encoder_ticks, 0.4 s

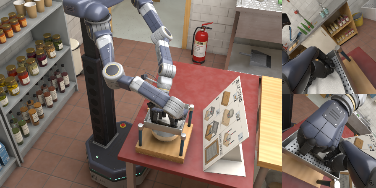R joints 40 76 -75 30 105 -98 -111, 556 -341 180, 0 0 -100, -19 98 0, 0, tips 15 39 125, 24 50 126, 6 51 125, -10 43 56, -22 42 51. L joints -41 71 -46 22 64 -48 -31, 467 -356 179, 2 -9 -100, -19 98 -10, 0, tips 14 -36 125, 25 -48 125, 6 -50 126, -10 -43 56, -22 -42 51. Torso joints 731. Base. Camera 916 -1296 1205, -37 67 -64, 88 48 0
2497,2909,1191,2385,3237,931,783,0,15,39,125,24,50,126,6,51,125,-10,43,56,-22,42,51,1581,2855,1520,2295,2773,1504,1693,0,14,-36,125,25,-48,125,6,-50,126,-10,-43,56,-22,-42,51,731,0,0,2048

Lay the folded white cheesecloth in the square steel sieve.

2501,2915,1195,2394,3238,925,792,18,15,29,125,25,65,126,6,66,125,-10,41,65,-21,40,57,1589,2855,1517,2315,2765,1493,1707,18,15,-28,124,24,-63,126,6,-66,126,-10,-41,63,-21,-40,58,731,0,0,2048
